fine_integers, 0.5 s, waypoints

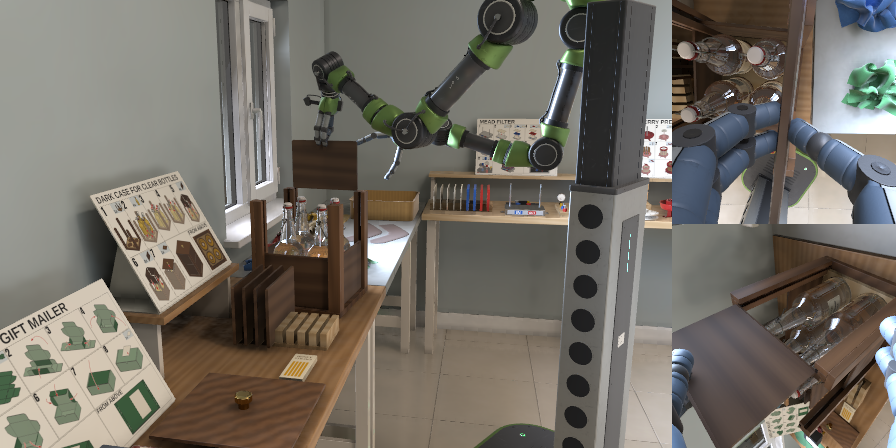R 616 92 1179, 49 59 -64, -54 -36 -76, 126, tips 0 -75 145, 12 74 146, -12 74 146. L 684 263 1246, 12 14 -98, 41 -91 -8, 1, tips 0 10 144, 12 -9 146, -12 -9 146. Base. Camera -715 1707 1414, 67 -71 -21, -73 -68 -1
61628,9157,117928,-20586,9641,-2699,12610,0,-7494,14521,1152,7386,14647,-1151,7386,14647,68412,26340,124586,-29520,-6175,-2286,131,0,955,14359,1152,-896,14587,-1151,-875,14620,0,0,0

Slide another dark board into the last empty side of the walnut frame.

61625,9151,117930,-20588,9641,-2701,12610,0,-7491,14495,1152,7405,14618,-1151,7406,14618,68481,25991,105089,-29520,-6172,-2286,0,0,-1445,13059,1152,1398,13290,-1152,1525,13320,3,3,2
